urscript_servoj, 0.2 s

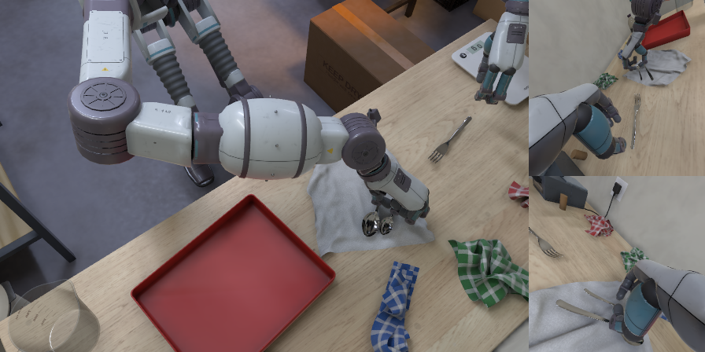R joints 137 29 -105 91 75 -51 44, 872 15 875, 0 1 -100, 89 45 0, 1, tips 24 43 132, 27 75 134, 9 54 91. L joints 124 66 -74 97 99 -68 -14, 780 352 977, 1 0 -100, -71 70 -1, 34, tips 21 -31 153, 29 -85 155, 6 -85 155. Torso joints 280. Base. Camera 1067 -472 1790, -41 29 -87, 58 81 0
servoj([2.3977, 0.5123, -1.8289, 1.5875, 1.3113, -0.8891, 0.7629]) # right
rq_move(252) # right
set_thumb([0.024, 0.043, 0.132]) # right
set_index([0.027, 0.075, 0.134]) # right
set_middle([0.009, 0.054, 0.091]) # right
servoj([2.1641, 1.1549, -1.2841, 1.6923, 1.7330, -1.1872, -0.2525]) # left
rq_move(182) # left
set_thumb([0.021, -0.031, 0.153]) # left
set_index([0.029, -0.085, 0.155]) # left
set_middle([0.006, -0.085, 0.155]) # left
set_torso([0.280])
set_base([0.000, 0.000, 0.0000])

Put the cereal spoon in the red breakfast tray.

servoj([2.4041, 0.5053, -1.8408, 1.5864, 1.3003, -0.8932, 0.7900]) # right
set_thumb([0.024, 0.041, 0.133]) # right
set_index([0.027, 0.076, 0.135]) # right
set_middle([0.009, 0.054, 0.093]) # right
servoj([2.1659, 1.1549, -1.2831, 1.6926, 1.7335, -1.1888, -0.2518]) # left
rq_move(183) # left
set_torso([0.279])
set_base([0.000, 0.000, 0.0002])
